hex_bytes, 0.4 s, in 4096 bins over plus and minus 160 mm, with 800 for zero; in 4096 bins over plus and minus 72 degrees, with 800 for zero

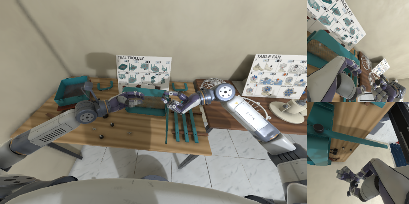R 51 332 309, -93 -21 29, -33 82 -47, 10, tips 15 25 124, 16 55 126, 6 45 63, -10 43 56, -22 42 51. L -60 348 318, 100 0 -8, -8 -35 -94, 34, tips 15 -22 124, 23 -72 125, 6 -71 125, -10 -40 66, -22 -39 60. Base. Head 5 49. Camera 619, 0 76 65, 100 0 0

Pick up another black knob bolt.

81E84A7F473B791687FFF800800800800800800800800800800800800800800800800800800800800800A44800800800800800800800800800800800800800800800800800800800800
